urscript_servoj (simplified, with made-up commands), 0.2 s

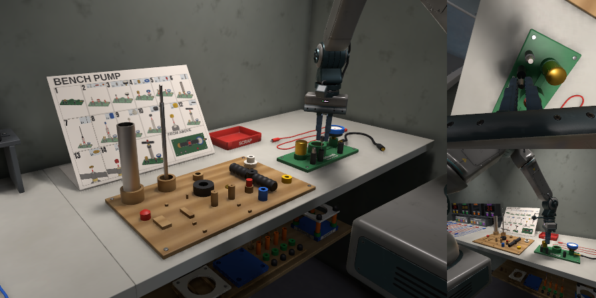R joints 9 43 -17 101 18 38 20, 548 -190 78, 0 0 -100, 83 56 0, 11. Torso joints 541. Base. Camera -61 591 386, 77 -54 -34, -58 -81 0
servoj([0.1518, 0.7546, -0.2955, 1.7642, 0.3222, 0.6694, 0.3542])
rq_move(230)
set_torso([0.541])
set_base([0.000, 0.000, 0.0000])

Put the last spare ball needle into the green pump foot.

servoj([0.1563, 0.7707, -0.2892, 1.7624, 0.3271, 0.6547, 0.3506])
rq_move(237)
set_base([0.000, 0.000, -0.0004])
